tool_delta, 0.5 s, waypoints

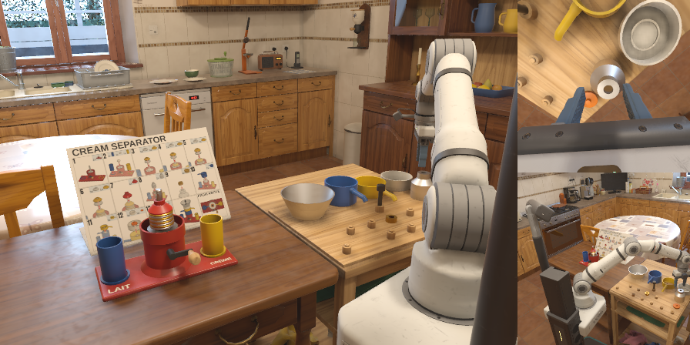R 519 441 1322, -1 100 0, 23 0 97, 53. Base. Camera 582, -1 33 94, 100 3 0

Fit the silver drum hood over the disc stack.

R489510512499500500500
